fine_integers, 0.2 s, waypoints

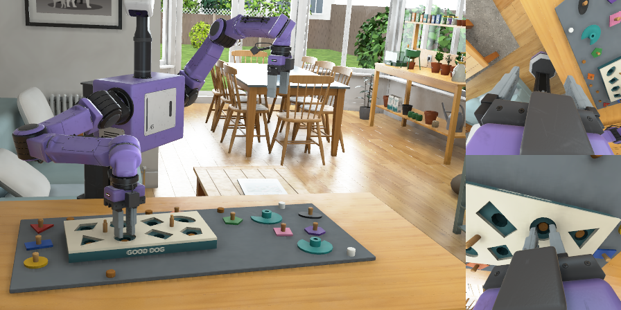R 391 -554 63, 0 -1 -100, -36 -93 1, 25. L 530 95 367, 0 0 -100, 0 -100 0, 94. Base. Camera 1237 -1674 658, -42 87 -26, 89 45 5
39112,-55427,6341,30777,-5762,109,2541,53016,9467,36702,-31415,-4,-2,9400,0,0,0

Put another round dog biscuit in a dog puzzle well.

39131,-55413,6639,30781,-5771,78,2541,53022,9450,36701,-31421,-15,-3,9400,-2,0,-2
